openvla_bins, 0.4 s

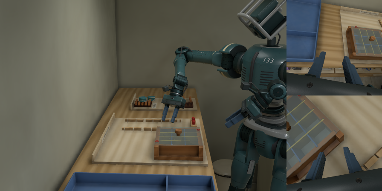R 125 120 1791, -31 93 -21, -81 -15 56, 43. L 322 100 1342, -73 58 37, 26 -27 93, 40. Base. Camera 702, -2 -96 -27

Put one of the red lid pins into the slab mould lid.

128 128 128 128 128 128 99 128 128 128 128 128 128 94 122 141 117
